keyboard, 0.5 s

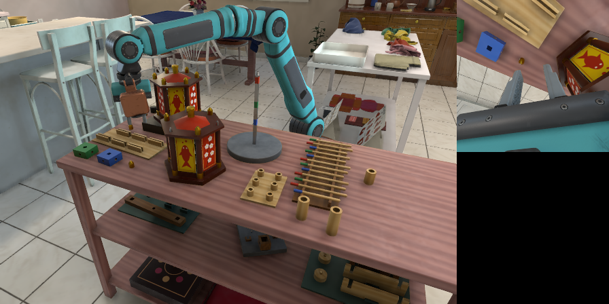R -293 419 907, 1 100 0, 96 -1 28, 36. Camera 1336, 0 51 86, 100 0 0

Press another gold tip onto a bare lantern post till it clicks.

> a20 f80 s25 e6
